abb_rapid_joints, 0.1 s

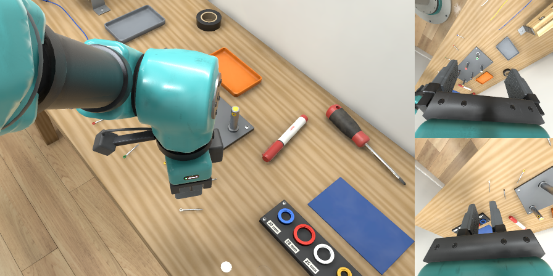R joints -18 36 113 -30 42 69, 578 -125 134, 0 0 -100, 44 90 0, 25. L joints -6 26 89 -22 69 -40, 629 320 304, -1 0 -100, 81 59 0, 94. Camera 408 -373 645, 38 45 -81, 79 -61 2
T_ROB_R: MoveAbsJ [-18.2,36.1,112.5,-29.8,41.7,68.5], vmax, fine, tool0;
T_ROB_R: g_MoveTo 24.6;
T_ROB_L: MoveAbsJ [-5.6,26.3,89.0,-21.5,68.6,-39.9], vmax, fine, tool0;
T_ROB_L: g_MoveTo 94.0;

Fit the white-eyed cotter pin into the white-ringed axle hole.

T_ROB_R: MoveAbsJ [-18.1,40.1,115.3,-33.9,35.5,79.3], vmax, fine, tool0;
T_ROB_L: MoveAbsJ [-4.1,28.3,85.3,-21.5,69.7,-53.9], vmax, fine, tool0;
